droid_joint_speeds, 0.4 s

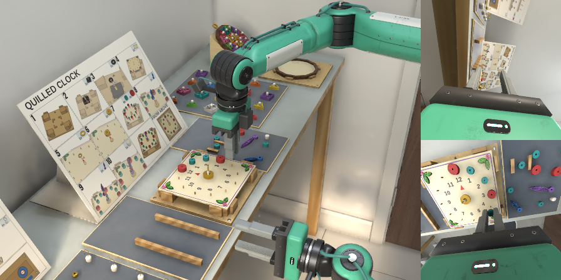R joints 86 23 -88 93 86 -91 71, 596 -45 77, 0 -1 -100, -3 -100 1, 13. L joints -9 33 -36 137 -56 -52 158, 476 189 59, 100 1 1, -1 1 100, 44. Torso joints 545. Base. Camera 207 874 768, 36 -75 -55, -91 -42 -3

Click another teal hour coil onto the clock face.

[-0.05, -0.02, -0.03, -0.04, -0.04, 0.03, -0.06, 1.00, 0.00, 0.00, 0.00, 0.00, 0.00, 0.00, 0.00, 0.60, 0.000, 0.000, 0.000, 0.000]
